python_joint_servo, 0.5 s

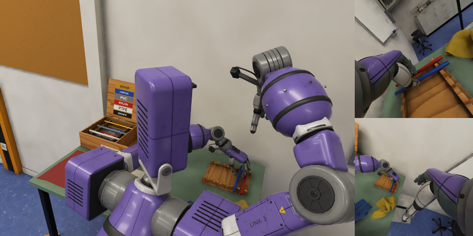R joints 33 140 53 94 -52 91 -139, 375 -189 458, 0 0 -100, 100 0 0, 96, tips 15 -12 123, 21 106 124, 4 106 125, -13 107 122. L joints 114 8 -76 52 108 -57 -47, 635 -107 46, 4 -20 -98, -16 96 -20, 17, tips 15 -31 125, 21 -63 125, 4 -63 125, -12 -63 122. Torso joints 330. Base. Camera -312 -315 787, 76 46 -46, 54 -84 6
right.servo_j([0.584, 2.441, 0.925, 1.647, -0.904, 1.580, -2.424])
right.gripper.move(0.096)
right.move_thumb(0.015, -0.012, 0.123)
right.move_index(0.021, 0.106, 0.124)
right.move_middle(0.004, 0.106, 0.125)
right.move_ring(-0.013, 0.107, 0.122)
left.servo_j([1.988, 0.136, -1.324, 0.900, 1.891, -0.998, -0.825])
left.gripper.move(0.017)
left.move_thumb(0.015, -0.031, 0.125)
left.move_index(0.021, -0.063, 0.125)
left.move_middle(0.004, -0.063, 0.125)
left.move_ring(-0.012, -0.063, 0.122)
torso.move(0.330)
base.move(0.000, 0.000, 0.000)

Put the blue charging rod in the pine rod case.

right.servo_j([0.584, 2.442, 0.925, 1.645, -0.904, 1.581, -2.425])
left.servo_j([1.966, 0.147, -1.336, 0.923, 1.886, -0.974, -0.824])
left.move_thumb(0.015, -0.030, 0.125)
left.move_index(0.021, -0.062, 0.126)
left.move_ring(-0.012, -0.062, 0.122)
